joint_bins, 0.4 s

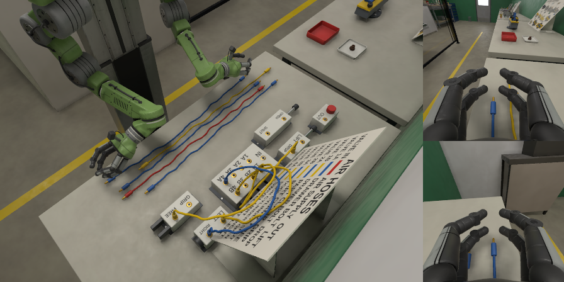R joints -14 -58 76 66 66 131 -35, 303 -372 91, -5 -93 -36, -100 6 -1, 20, tips 18 -18 147, 18 18 147, -18 18 146, -18 -17 147. L joints -17 -66 86 60 66 133 -31, 286 364 94, -7 93 -36, 100 8 2, 20, tips 18 18 147, 18 -18 146, -18 -18 147, -18 18 146. Torso joints 751. Base. Camera 903 -414 939, -41 38 -83, 69 72 -1

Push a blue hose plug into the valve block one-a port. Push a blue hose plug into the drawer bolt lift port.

126 128 126 127 127 126 130 41 128 128 128 128 128 128 128 128 128 128 128 128 127 131 127 124 126 129 127 41 128 128 128 128 128 128 128 128 128 128 128 128 128 128 128 128
